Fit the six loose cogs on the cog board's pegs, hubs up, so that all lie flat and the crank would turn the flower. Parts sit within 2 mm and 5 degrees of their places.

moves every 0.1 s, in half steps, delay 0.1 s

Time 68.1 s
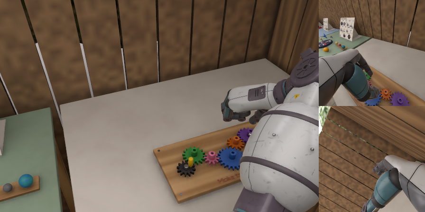C538 R619578428401491513514493599119t521486652i530630654m506630655e707626295 L554622395507593537598500480025t522474653i522410655m509446592e522617279

L480464439e468490460
L473480418e460486433
L474494420e462486424
L477498435e471486435
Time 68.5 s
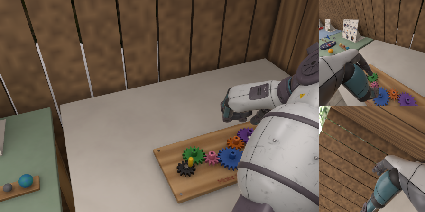C538 R619578428401491513514493599119t521486652i530630654m506630655e707626295 L550614384507593537598501480025t522474653i522410655m509446592e517615271

L486500458e482490455
L490502476e489494472
L497502488e495498489
hold
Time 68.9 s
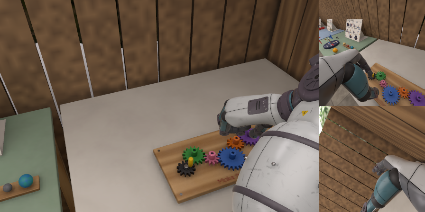C538 R619578428401491513514493599119t521486652i530630654m506630655e707626295 L547614373507593537598500480025t522474653i522410655m509446592e512613260

hold
hold
hold
hold
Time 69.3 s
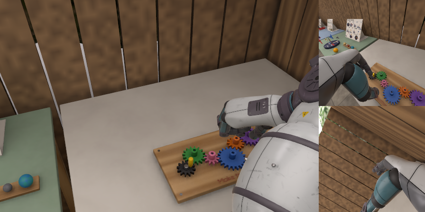C538 R619578428401491513514493599119t521486652i530630654m506630655e707626295 L546614373507593537598500480025t522474653i522410655m509446592e512613260

hold
hold
hold
hold
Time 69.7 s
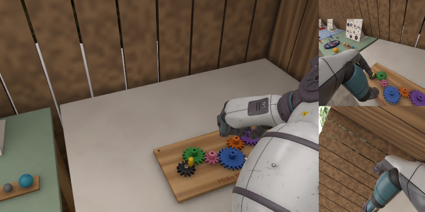C538 R619578428401491513514493599119t521486652i530630654m506630655e707626295 L547614373507593537598500480025t522474653i522410655m509446592e512613260

hold
hold
hold
hold
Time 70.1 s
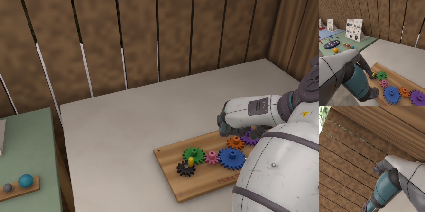C538 R619578428401491513514493599119t521486652i530630654m506630655e707626295 L547614373507593537598500480025t522474653i522410655m509446592e512613260

done
